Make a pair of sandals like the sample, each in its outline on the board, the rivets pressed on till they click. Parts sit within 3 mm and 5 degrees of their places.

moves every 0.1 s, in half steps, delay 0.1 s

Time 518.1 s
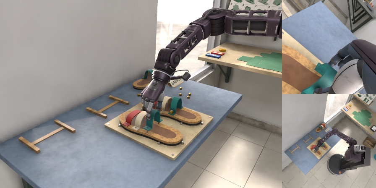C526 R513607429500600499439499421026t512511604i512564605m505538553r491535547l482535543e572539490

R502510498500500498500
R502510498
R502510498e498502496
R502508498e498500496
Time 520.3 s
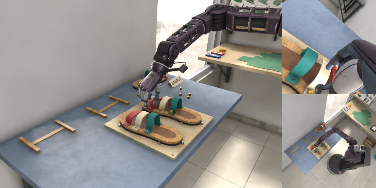C526 R510603446500600498422499438017t513518605i512560605m505537562r492534555l482533550e577533497

R487510579500558502500t500501500i500499500m499500500r500499500l500500501
R487512577500558500500t500505499i500496499m500500499r500500499l500500499
R487514579500558500500t499500500i499500500m500500501r500500501l500500501
R489518579502560500500t500505499i500495499m500500499r500500499l500500499
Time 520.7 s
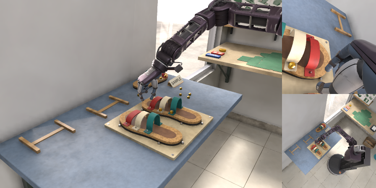C526 R507606462499600498403499474010t513523604i513555605m505537562r492534555l482533550e580532502

R489516577502560500500t501508498i501492498m500500497r500500497l500500498
R489516575502558500500t500499501i500502501m500500501r500500501l501500500
R487518577502558502500m500500502r500500502l500500501
R487520577502558502500m500500502r500500502e498514496
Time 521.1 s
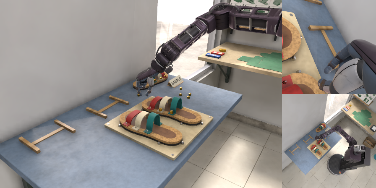C526 R505610479499600500401499516008t513524604i513555605m505536562r492534555l482533549e582537504

R487518577500558502500
R489518575500556500500t500499500
R489522575502550500500
R489520573502536500500
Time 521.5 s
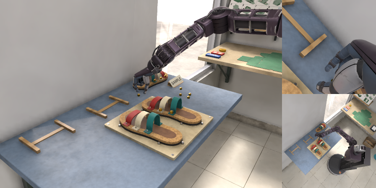C526 R502614496499600500415499553011t512522605i513557606m505536562r492534555l482533550e580541502

R490518563502520500500
R493514547502510502500
R496508528
R501502512
